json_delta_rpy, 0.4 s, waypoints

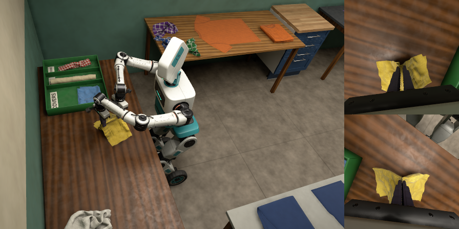R 435 -7 112, 9 4 -100, -38 93 0, 2. L 550 41 114, -3 -1 -100, 38 -92 0, 9. Base. Camera 690 1252 1606, -32 -59 -74, -93 34 12

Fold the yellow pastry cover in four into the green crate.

{"right": {"position": {"x": 7.2, "y": -3.8, "z": 59.9}, "rotation": {"roll": 0.0, "pitch": -0.1, "yaw": 2.9}, "grip": 0.00}, "left": {"position": {"x": 4.6, "y": 2.1, "z": 59.7}, "rotation": {"roll": -0.6, "pitch": 1.6, "yaw": 3.1}, "grip": 0.04}}
